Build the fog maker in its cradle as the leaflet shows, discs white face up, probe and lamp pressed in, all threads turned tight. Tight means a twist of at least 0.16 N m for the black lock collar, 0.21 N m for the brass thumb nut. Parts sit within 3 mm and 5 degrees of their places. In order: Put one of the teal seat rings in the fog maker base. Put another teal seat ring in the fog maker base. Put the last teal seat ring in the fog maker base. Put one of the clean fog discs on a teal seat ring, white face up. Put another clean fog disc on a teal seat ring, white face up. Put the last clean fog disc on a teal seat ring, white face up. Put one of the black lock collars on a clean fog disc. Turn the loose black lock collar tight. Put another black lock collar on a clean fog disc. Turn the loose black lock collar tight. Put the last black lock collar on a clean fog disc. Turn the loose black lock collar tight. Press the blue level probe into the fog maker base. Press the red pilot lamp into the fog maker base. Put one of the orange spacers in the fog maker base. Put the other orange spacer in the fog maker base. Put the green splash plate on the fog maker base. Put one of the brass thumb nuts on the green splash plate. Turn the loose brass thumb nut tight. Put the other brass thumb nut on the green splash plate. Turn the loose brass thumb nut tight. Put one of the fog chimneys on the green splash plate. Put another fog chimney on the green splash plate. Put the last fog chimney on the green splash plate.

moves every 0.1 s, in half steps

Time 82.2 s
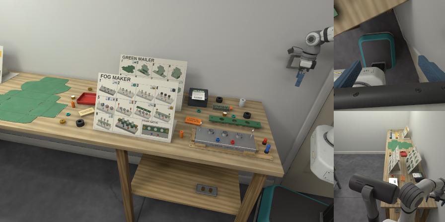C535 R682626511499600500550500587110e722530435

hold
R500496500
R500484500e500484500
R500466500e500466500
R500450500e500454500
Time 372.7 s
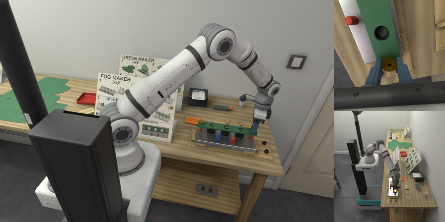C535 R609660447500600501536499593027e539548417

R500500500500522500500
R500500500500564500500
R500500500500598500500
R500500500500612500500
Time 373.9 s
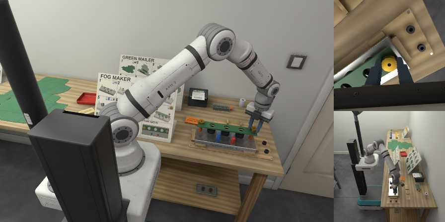C535 R609660447500600500567500426027e539548417

R502500501500614500500
R502500501500614500500
R502500499500614500500
R502500499500612500500
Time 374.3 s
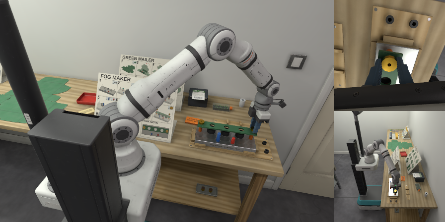C535 R609660447500600500505500400027e539548417

R502500499500612500500
R502500499500614500500
R502500499500614500500
R502500499500614500500
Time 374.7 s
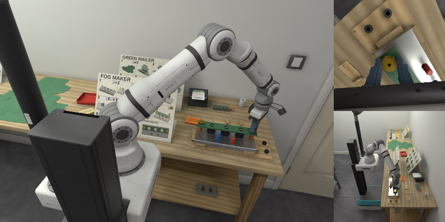C535 R609660448500600500433501426027e539548417

R502500499500612500500
R502500499500612500500
R501500498500612500500
R501500498500614500500
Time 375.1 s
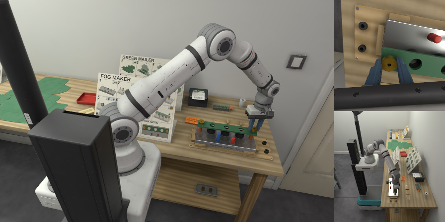C535 R609660448500600501400500504027e539548417

R501500498500614500500
R501500498498614501500
R501500498498602501500
R501500498500584500500
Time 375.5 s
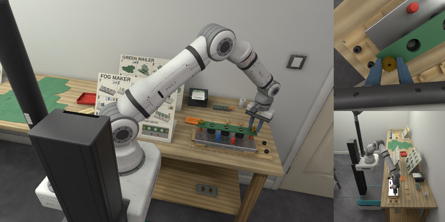C535 R609660448500600501429500571027e539548417

R499500498500556500500
R499500498500528500500
hold
hold
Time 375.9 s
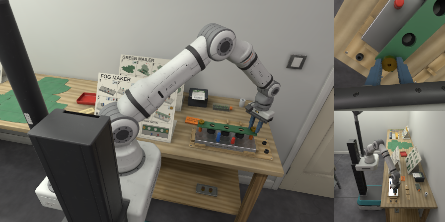C535 R609660448500600501444500583027e539548417

R499500498500500500510
R499500498500500500509
hold
hold
R500500500500492500500
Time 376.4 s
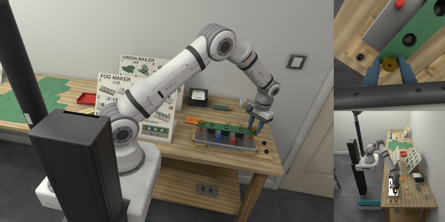C535 R609660447500600501444500583036e539548417

R501500502500454500500
R500500500500410500500
R500500500500386500500
R500500500500382500500
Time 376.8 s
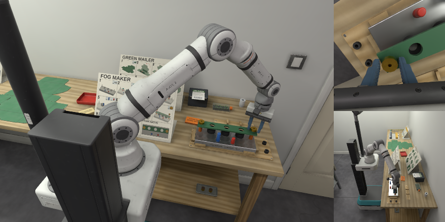C535 R609660447500600501411500545036e539548417

R500500500500382500500
R500500500500380500500
R500500500500380500500
R500500500500380500500
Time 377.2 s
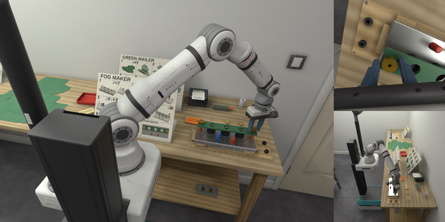C535 R609660447500600500406501465036e539548417

R500500500500382500500
R500500500500382500500
R500498500500380500500
R500498500501380502500
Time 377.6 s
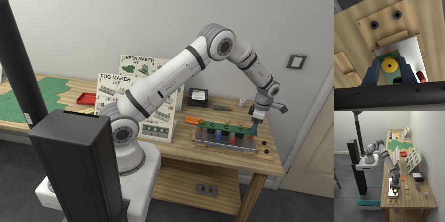C535 R609660447501600500462501407036e539548417

R500500500501380502500
R499500498500382500500
R499500498500382500500
R500498500500382500500
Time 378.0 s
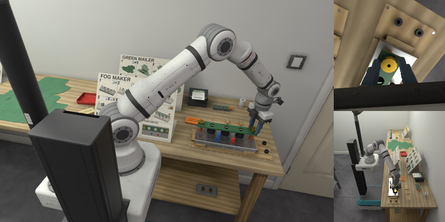C535 R609660447500600501542500409036e539548417

R500500500500380500500
R500500500500380500500
R498500501500380500500
R500500500500382500500
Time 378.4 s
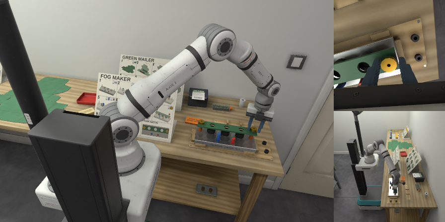C535 R609660447500600500592500461036e539548417

R500500500500382500500
R500500500500380500500
R500500500500380500500
R500500500500380500500
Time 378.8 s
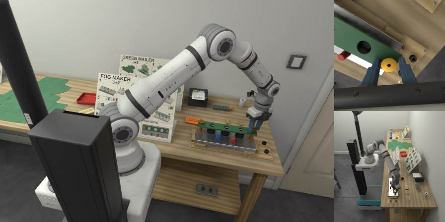C535 R609660447500600500586500550036e539548417

R500500500500382500500
R500500500500386500500
R500500500500414500500
R500500500500446500500
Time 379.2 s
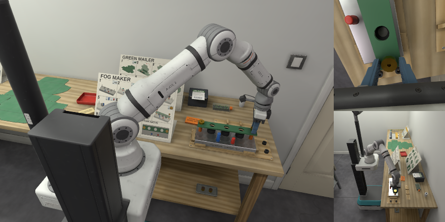C535 R609660447500600500534500594036e539548417

R500498500500476500500
hold
hold
R499500498500500500464
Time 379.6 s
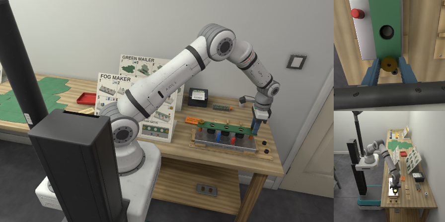C535 R609660448500600500519500598036e539548417

hold
hold
hold
R500500500
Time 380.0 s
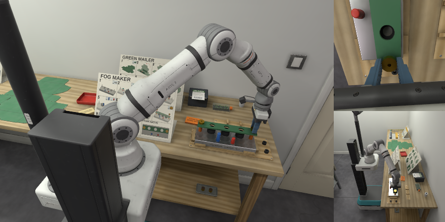C535 R609660447500600500518500598027e539548417

hold
R500500500500508500500
R500500500500544500500
R500500500500586500500
R500500500500612500500
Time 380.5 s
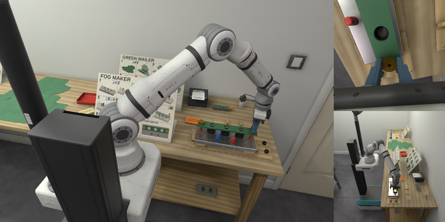C535 R609660447500600500546500589027e539548417

R500500500500616500500
R500500500500616500500
R500500500500618500500
R500500500499618498500
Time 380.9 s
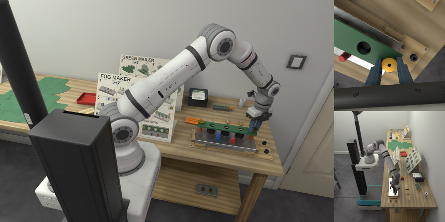C535 R609660447500600500596500528027e539548417

R502500499499618498500
R502500499500616500500
R502500499500616500500
R502500499499618498500
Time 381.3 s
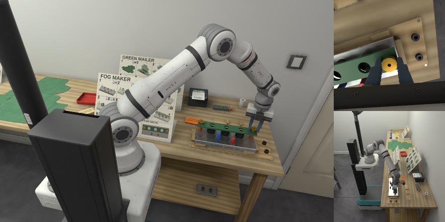C535 R609660447500600500587500450027e539548417

R502500499499618498500
R502500499499618498500
R502500499499616498500
R502500499500616500500
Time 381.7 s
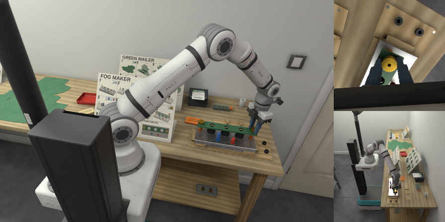C535 R609660447500600501532501405027e539548417

R502500499498616501500
R502500499498618499500
R502500499498618499500
R502500499499616498500
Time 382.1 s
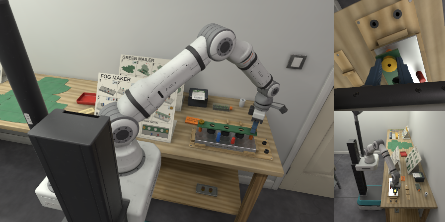C535 R609660448500600501454501411027e539548417

R502500499500616500500
R502500499500618500500
R502500499498618501500
R501500498498616501500
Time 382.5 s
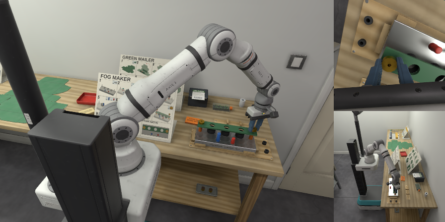C535 R609660448500600501402500482027e539548417

R501500498498616501500
R501500498500618500500
R501500498500614500500
R501500498498596501500
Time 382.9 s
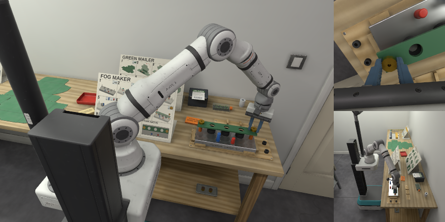C535 R609660448500600501419500559027e539548417

R501500498498574501500
R501500498500542500500
hold
hold
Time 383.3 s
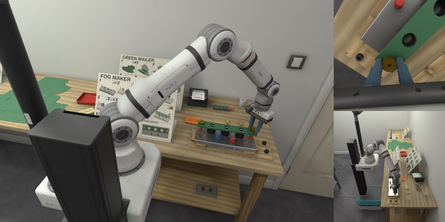C535 R609660448500600501444500583027e539548417

hold
R500500500498500501510
R500500500500500500509
hold
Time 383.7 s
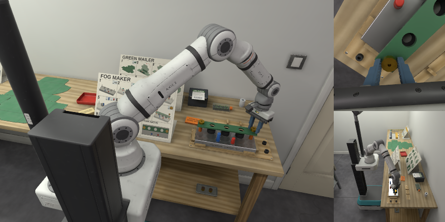C535 R609660448500600501444499583035e540548417

hold
hold
hold
R499500498498474501500
R499500498500430500500
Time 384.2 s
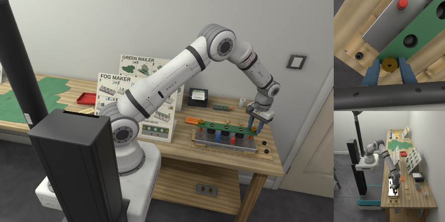C535 R609660447500600500439500580036e540548417

R500500500500396500500
R500500500500384500500
R500500500500382500500
R500500500500380500500
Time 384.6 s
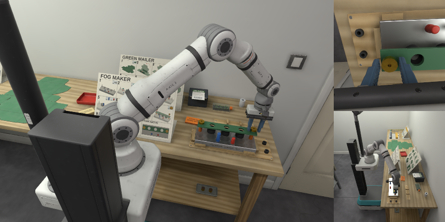C535 R609661447500600500401500516036e539548417

R500500500500380500500
R500498500500380500500
R500500500501382502500
R500500500501382502500
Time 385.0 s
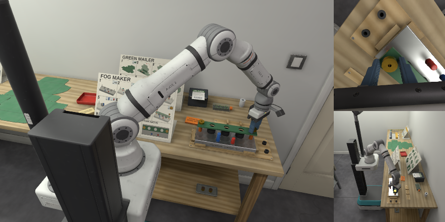C535 R609660447500600500428500430036e539548417

R500500500500380500500
R500500500500380500500
R500498500500380500500
R500500500500382500500
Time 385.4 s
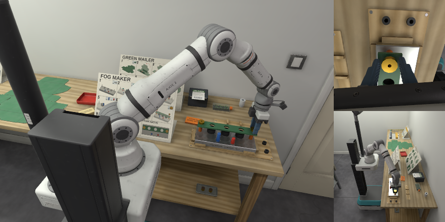C535 R609660448501600500503500400036e540548417

R500500500500382500500
R499500498500382500500
R500500500500380500500
R500500500500380500500
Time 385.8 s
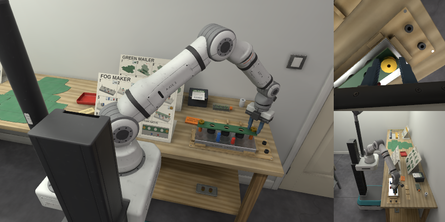C535 R609661447501600501576500434036e539548417

R500500500500380500500
R500500500500382500500
R499500498498382501500
R500500500498380501500
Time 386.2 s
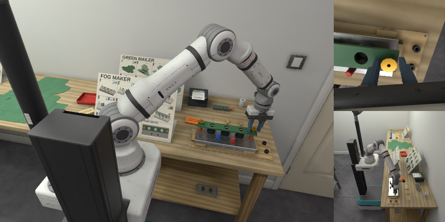C535 R609661447500600500599500511036e540548417

R500498500500380500500
R500500500500382500500
R499500498500382500500
R500500500500380500500
